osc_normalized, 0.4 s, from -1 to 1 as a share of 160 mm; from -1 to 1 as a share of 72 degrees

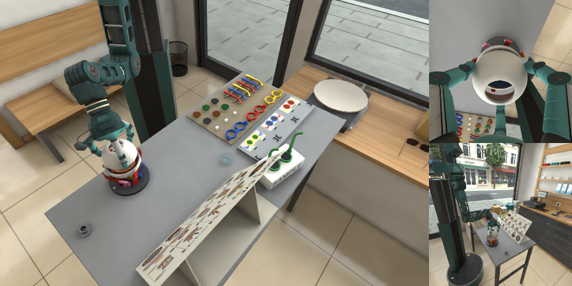R 428 -17 150, 1 0 -100, -87 -50 -1, 94, tips 0 -56 152, 47 27 153, -48 28 152. Base. Camera 941 240 759, -65 5 -75, 7 100 1

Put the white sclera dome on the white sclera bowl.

[-0.002, 0.000, -0.040, 0.000, 0.002, 0.000, -0.07, 0.000, 0.000, 0.000, 0.000, 0.000, 0.000, -0.002, -0.009, 0.004, 0.000, 0.000, 0.000]
